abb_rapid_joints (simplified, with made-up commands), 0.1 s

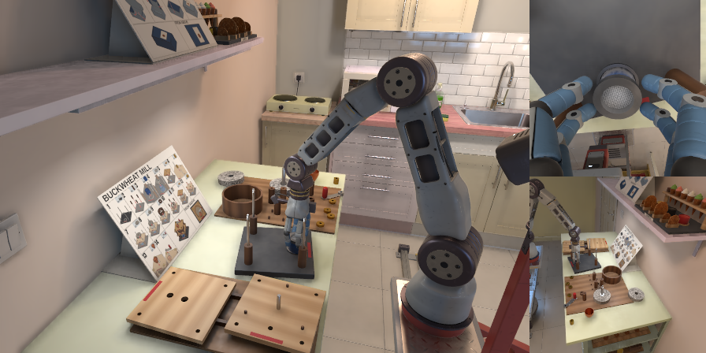R joints 22 19 125 1 37 73, 688 -159 68, -1 1 -100, -11 -99 -1, 55, tips 18 -36 147, 18 35 147, -18 35 146, -18 -35 146. Torso joints 388. Base. Camera 550 812 746, 22 -88 -43, -97 -25 1
MoveAbsJ [22.2,18.7,124.6,0.9,37.3,73.2], v10, fine, tool0;
g_MoveTo 54.9;
Set_thumb [18.3,-35.8,146.5];
Set_index [18.4,35.1,146.5];
Set_middle [-18.4,35.3,146.4];
Set_ring [-18.4,-35.3,146.4];
Set_torso [388.0];
Set_base [0.0,0.0,0.0];

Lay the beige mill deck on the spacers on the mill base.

MoveAbsJ [22.2,17.7,124.2,0.9,38.6,73.2], v40, fine, tool0;
g_MoveTo 55.5;
Set_thumb [18.3,-35.7,146.5];
Set_index [18.4,36.0,146.5];
Set_middle [-18.4,35.8,146.4];
Set_ring [-18.4,-35.7,146.4];
